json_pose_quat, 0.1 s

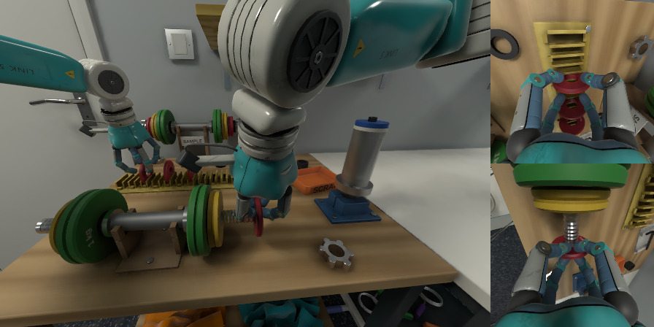R 370 -96 80, 33 -7 -94, 54 -81 25, 10, tips 0 -11 122, 12 0 122, 0 12 122, -12 0 122. L 636 149 66, 25 -5 -97, 79 59 18, 38, tips 0 26 123, 26 0 123, 0 -25 123, -26 0 123. Base. Head -14 24. Camera 167 -23 252, 89 -22 -40, -25 -97 0
{"right": {"position": [0.370, -0.096, 0.080], "rotation": [0.087, 0.938, 0.300, 0.148], "gripper": 0.010, "thumb": [0.000, -0.011, 0.122], "index": [0.012, 0.000, 0.122], "middle": [0.000, 0.012, 0.122], "ring": [-0.012, 0.000, 0.122]}, "left": {"position": [0.636, 0.149, 0.066], "rotation": [0.126, 0.454, 0.881, 0.036], "gripper": 0.038, "thumb": [0.000, 0.026, 0.123], "index": [0.026, 0.000, 0.123], "middle": [0.000, -0.025, 0.123], "ring": [-0.026, 0.000, 0.123]}, "base": [0.000, 0.000, 0.000], "head": [-0.248, 0.415]}

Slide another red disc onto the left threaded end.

{"right": {"position": [0.371, -0.090, 0.081], "rotation": [0.088, 0.938, 0.300, 0.150], "gripper": 0.000, "thumb": [0.000, 0.008, 0.109], "index": [-0.016, -0.003, 0.101], "middle": [0.002, -0.016, 0.101], "ring": [0.015, -0.003, 0.103]}, "left": {"position": [0.637, 0.148, 0.065], "middle": [0.000, -0.026, 0.123]}}
